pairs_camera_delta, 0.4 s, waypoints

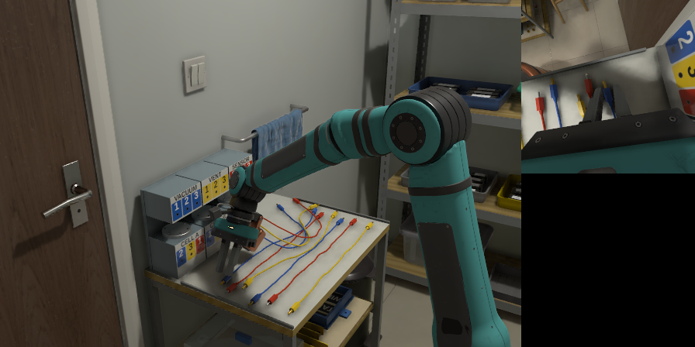R -91 242 1328, -27 96 -6, -83 -20 53, 20. Base. Camera 769, -2 -92 -39

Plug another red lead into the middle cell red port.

position x=+21 y=+11 z=-34 | base forward=+0 left=+0 turn_left=+0.0
